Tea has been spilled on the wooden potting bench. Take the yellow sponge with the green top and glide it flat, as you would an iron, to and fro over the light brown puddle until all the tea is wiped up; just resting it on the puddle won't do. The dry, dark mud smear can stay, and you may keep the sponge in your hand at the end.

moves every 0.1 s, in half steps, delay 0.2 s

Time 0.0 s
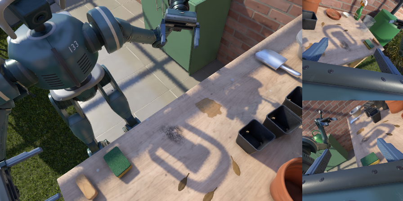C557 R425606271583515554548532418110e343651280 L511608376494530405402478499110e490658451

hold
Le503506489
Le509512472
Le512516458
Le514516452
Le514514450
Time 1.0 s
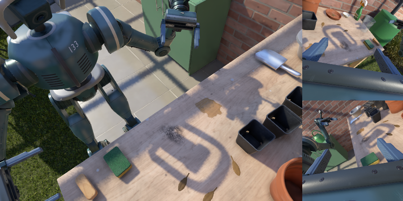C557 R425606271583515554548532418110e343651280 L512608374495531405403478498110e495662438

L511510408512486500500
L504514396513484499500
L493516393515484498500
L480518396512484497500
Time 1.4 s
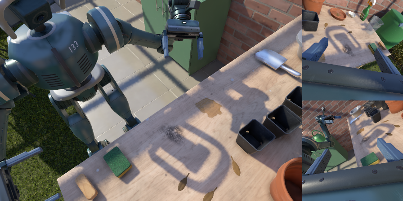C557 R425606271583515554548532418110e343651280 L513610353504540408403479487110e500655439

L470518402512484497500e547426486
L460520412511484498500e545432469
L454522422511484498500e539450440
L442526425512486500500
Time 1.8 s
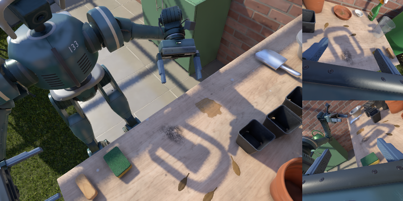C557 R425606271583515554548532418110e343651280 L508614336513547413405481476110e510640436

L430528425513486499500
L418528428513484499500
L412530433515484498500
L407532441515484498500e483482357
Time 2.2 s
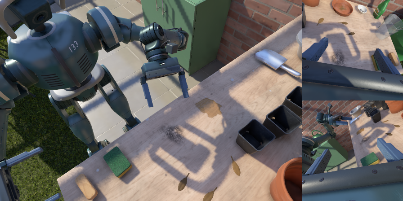C557 R425607271583515554548532418110e343651280 L495619320522555419408484464110e515638411

L405534449512484497500e481458377
L403536457512484497500e478440388
L403540462513484499500e468434391
L403544465516484500500e458432393
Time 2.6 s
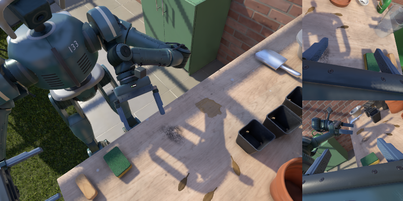C557 R425607271583515554548532418110e343651280 L472627308533563429414490451110e511631384

L404548466513484499500e445434398
L411550471513486499500e438438411
L422552474512486500500e438442425
L439552480510488501500e446454444
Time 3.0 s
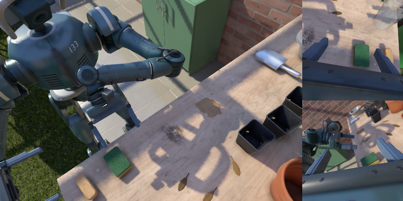C557 R425606271583515554548532418110e343651281 L453637301541569440420496441110e501617362

L459548482507490500500e458472460
L478540487505494501500e473484479
L494530490505496501500e490488492
L500520493e499494498
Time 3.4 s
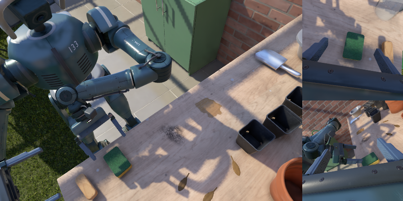C557 R425606271583515554548532418110e343651280 L445646297545572447424499435110e492610353

hold
hold
hold
L500502500
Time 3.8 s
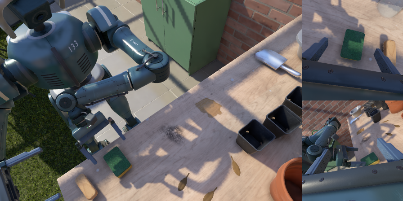C557 R425606271583515554548532418110e343651281 L445648296545573448424500435110e491609353

L503514494e497490499
L507528484500502500492e501482502
L512544477e504498502
L515556475500502500487
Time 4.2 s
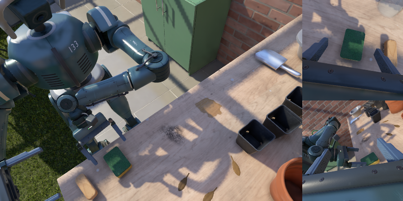C557 R425607271583515554548532418110e343651280 L446651295544573448424500435107e491607353

L513556478
L511544484500502500491
L508528490
L506518494500500500467
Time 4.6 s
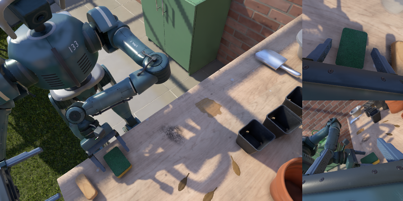C557 R425606271583515554548532418110e343651280 L449663290544573447423500436085e491612353

L502510499
L500506500
hold
hold
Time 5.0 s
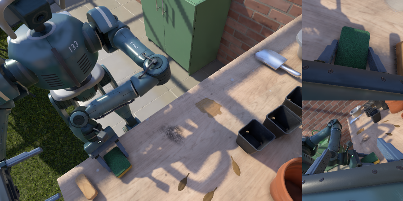C557 R425606271583515554548532418110e343651280 L449664290544573447423500436059e491613353

hold
L504486502
L509470507
L522458517
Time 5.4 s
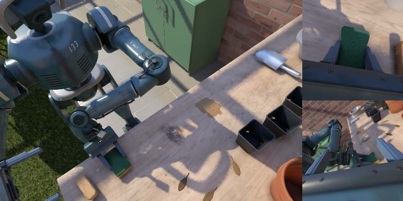C557 R425607271583515554548532418110e343651280 L449663290544573448423500436053e492613353

L539454531500498500500
L560458546
L576464558500496500500
L584472564500496500500
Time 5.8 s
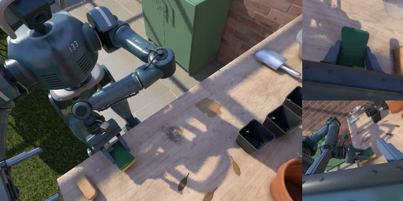C557 R425606271583515554548532418110e343651280 L457655296544573448423500436053e499608360

L587480565501496502500e563484595
L585488566501496502500e558490603
L586494568500496500500e551494610
L588498567500496500500
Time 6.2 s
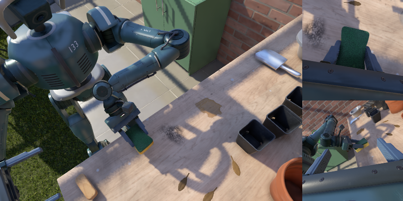C557 R425606271583515554548532418110e343651280 L475650310545573449425500434053e512605380

L588500567500496500500
L586504568500496500500
L586506568500496500500
L588510567503494501500
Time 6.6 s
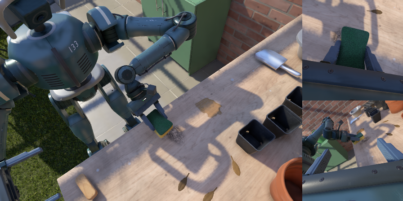C557 R425606271583515554548532418110e343651280 L495650325547572450427500432053e519606406

L588514567
L586518568500496500500
L583522567500496500500
L576524558500496500500
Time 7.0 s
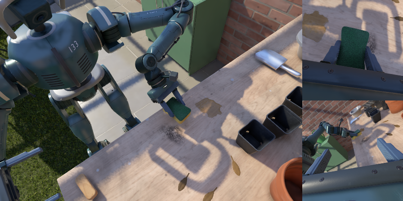C557 R425606271583515554548532418110e343651280 L511653337548573451429500430053e517610432

L562526547500496500500
L546524535
L531520526
L516510511
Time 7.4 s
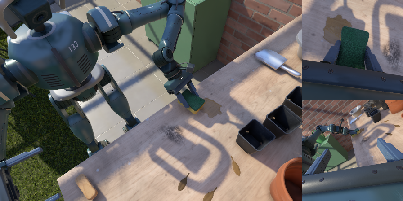C557 R425606271583515554548532418110e343651280 L524658348549573452431500428053e512611448

hold
L500500500
hold
L500504500
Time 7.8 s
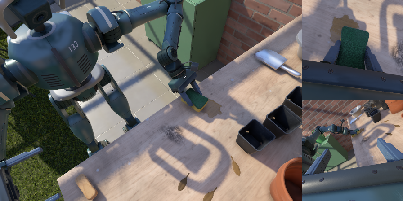C557 R425606271583515554548532418110e343651280 L526659349549573452431500428053e511611450

L506518494
L509532488
L509532488
L507522491
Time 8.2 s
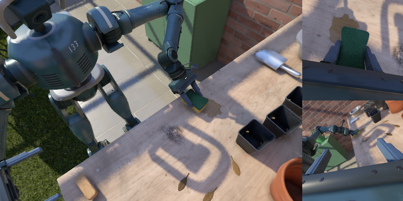C557 R425606271583515554548532418110e343651280 L527662348549573452431500428053e511612448

L513510487
L525506479
L544506460e517496462
L557504448e522492447
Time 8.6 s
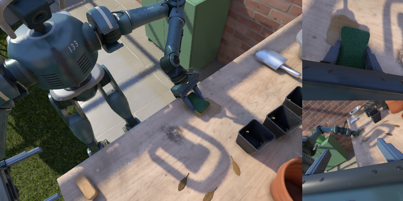C557 R425606271583515554548532418110e343651281 L530665345549573452431500428054e513612445

L567502440
L567502444
L558502461
L544502481499500498500
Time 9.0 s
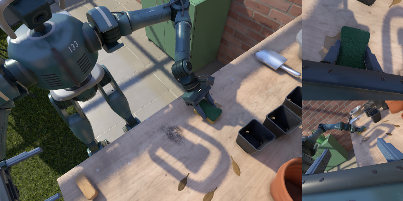C557 R425606271583515554548532418110e343651280 L542665334549573452431500428054e517611435

L522504506
L497504527
L471504549
L451506563
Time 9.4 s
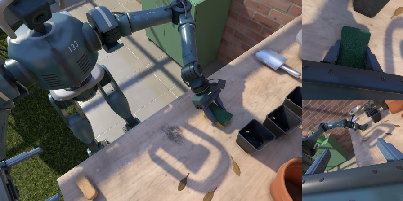C557 R425607271583515554548532418110e343651280 L547665334550572452430500428054e517611435

L440506568
L441506565
L456506559
L475506545502500503500
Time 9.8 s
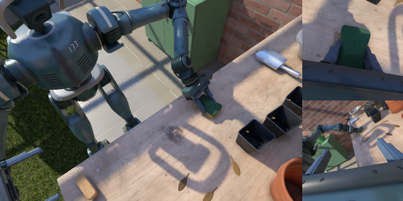C557 R425606271583515554548532418110e343651280 L537665346550572452431500428054e512612447

L504504523
L528504500
L550504475
L564504455
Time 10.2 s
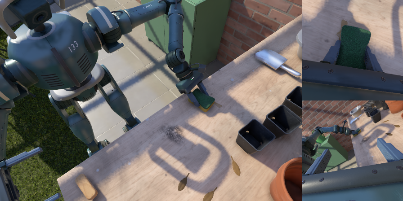C557 R425606271583515554548532418110e343651280 L536665351549572452430500428054e509612452

L570504445
L568504446e526496438
L557502459e520496451
L543502479e510496473
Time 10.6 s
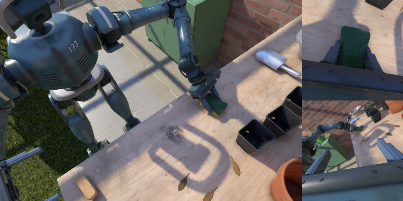C557 R425606271583515554548532418110e343651281 L549665341549573452431499428054e514612441

L522504506
L498504529
L473504548
L452506561
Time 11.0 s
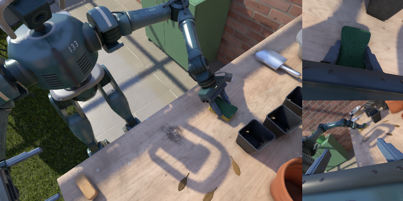C557 R425606271583515554548532418110e343651280 L553665342549573452430499428054e515611441

L442506562
L440506561
L451506547
L465502535
